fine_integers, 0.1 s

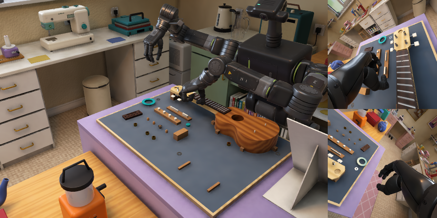R 423 -386 179, 0 0 -100, 100 0 0, 20, tips 15 29 125, 24 64 126, 6 64 125, -10 40 66, -21 39 60. L 474 -75 81, -2 -1 -100, -45 89 0, 18, tips 17 -24 106, 17 -70 106, 6 -43 73, -10 -40 65, -21 -39 59. Base. Camera 1246 668 686, -55 -66 -51, -77 64 -1
42340,-38585,17864,22154,22242,40,1979,1500,2923,12453,2357,6377,12553,633,6428,12525,-999,4022,6631,-2097,3888,5951,47426,-7529,8101,7286,-30323,74,1758,1660,-2383,10568,1718,-6963,10626,645,-4319,7332,-980,-4024,6472,-2131,-3913,5863,0,0,0

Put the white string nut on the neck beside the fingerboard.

42351,-38582,17846,22160,22246,38,1956,1487,2940,12452,2357,6396,12558,630,6403,12544,-1007,3995,6610,-2055,3874,5928,49246,-8665,7147,2338,-31276,21,2341,1651,-1991,10646,1606,-7353,10813,646,-4356,7311,-984,-4029,6521,-2078,-3948,5946,10,0,1
